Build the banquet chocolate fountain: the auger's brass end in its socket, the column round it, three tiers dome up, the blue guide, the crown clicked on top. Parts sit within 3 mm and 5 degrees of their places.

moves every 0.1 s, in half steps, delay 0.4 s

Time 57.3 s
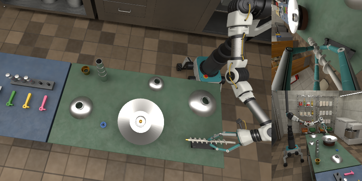C569 R617738267429569492567565464025t500482697i517510699m484509699e661714359

R395428535476532469500
R392434536476532469500t500521493i459483480m541483479
R392438536476532469500
R390444537474532468500
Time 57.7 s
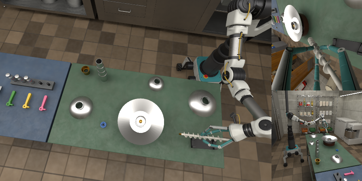C569 R602725272441580493569546445025t500482697i517510699m484510699e652709356

R389450539474532468500m541484480
R388456541474532468500
R388462541476530469500
R386468540476530469500t500519494i458483480m542484479
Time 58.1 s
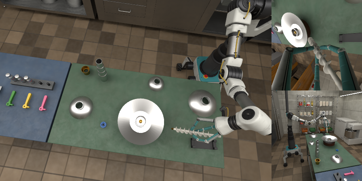C569 R586715277455589491565526428025t500482697i517510699m484510699e642701354

R384474541476530469500
R383482543474532468500
R380488544474532468500
R380494544474532468500
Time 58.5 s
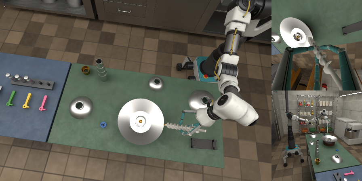C569 R568708282470594485554504416025t500483697i517510699m485511699e632694353

R380502544474532468500
R380506544474530468500t500518494i457484479
R383514543475530470500
R393518540478528474500
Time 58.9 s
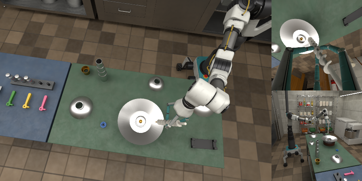C569 R550706287484596477538484409025t500482697i517510699m485511699e619685355

R418526531482522480500t500517495m542485480
R448530522488514487500
R475524514
hold
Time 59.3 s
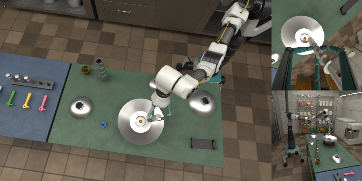C569 R532707293497594466517467407025t500482697i517511699m485511699e605677361

Ri457485479m543485479
hold
hold
Rt500516496m542486480
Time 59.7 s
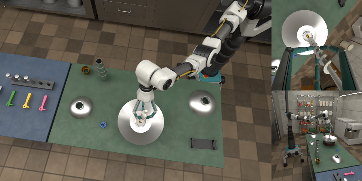C569 R521711296502591459505459409025t500482697i517510699m485511699e596674366

hold
R507496505
R507496503i456485479m543486479
hold
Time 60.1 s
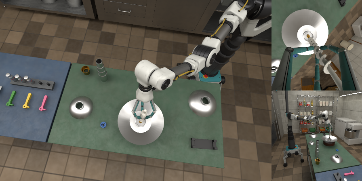C569 R520713296502591459504459409025t500482697i517511699m485511699e596675367

hold
R505496504
Rt500515495
hold
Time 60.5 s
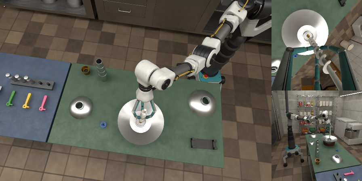C569 R520713296502591459504459409025t500482698i517511699m485511699e597675367

R505498504
R505508504500498500500
R504520506501496498500t501514496i456486478m543487479
R502528505503496499500
R501528507
R502524505
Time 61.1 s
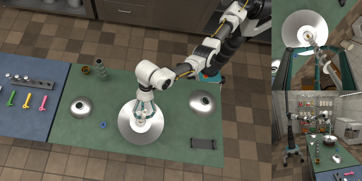C569 R520713296502591459504459409025t500482698i517511699m485511699e597675366

R505522504
R505522504
R505520504
R505514504t501513496i455486478m544488479
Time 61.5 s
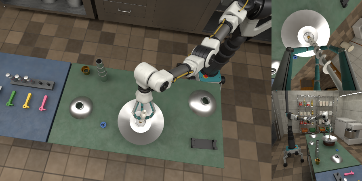C569 R520718296503592460506460409025t500482698i517511699m485511699e596676367

hold
hold
Ri455487478m543487479
Rt501512496
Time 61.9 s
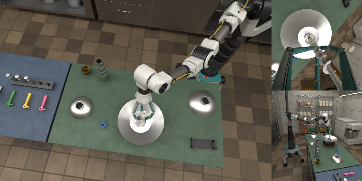C569 R520721297503592460506460409025t500482698i517511699m485511699e596679367

hold
Rt500506499i477492492m523492492
R505494504t500500501i500499500m501500500
Rt500499500i501500500m500501500
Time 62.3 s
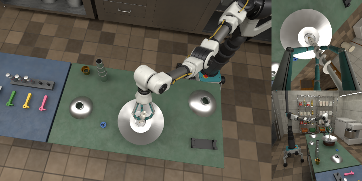C569 R520722297503592460506460409025t500482698i516511699m485511699e597680367

Rt500499500i501501500m499501500
R503494503t500498499
Rt500497500i501501500m499501500
Rt500491501i508505500m491504500
Rt500485501i512507500m486506500
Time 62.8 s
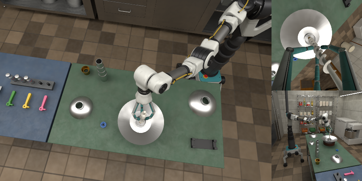C569 R520722297503592460506460409030t500481698i519512700m483512699e597680367

R504494512t500481501i515508500m484508500
R504490528t500481501i515508500m485508500e495502502
R501484550t500486501i513506500m487507500e497512503
R500476574
